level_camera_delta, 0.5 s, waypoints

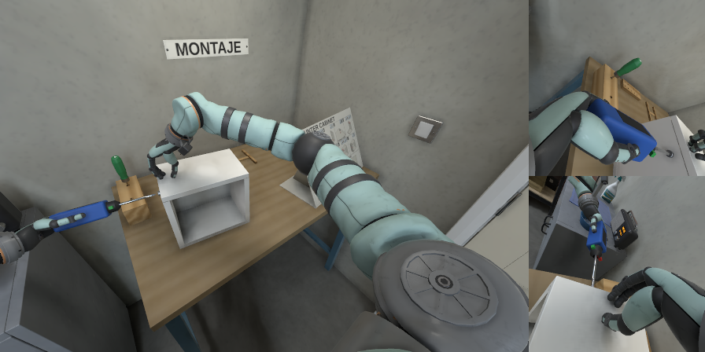R -256 351 453, -1 100 0, -100 -1 4, 17, tips 11 25 104, 20 55 105, 5 55 105. L -436 403 349, 86 0 50, 44 -50 -75, 37, tips 15 -12 104, 18 -62 105, 3 -61 105. Base. Head -38 35. Camera 582, 2 61 79, 100 -3 0

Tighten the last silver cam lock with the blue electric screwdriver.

R500515501499500499496t502503500i500499500m500499500 L498501504500500500485t502483497i500515496m500509497 B500500500
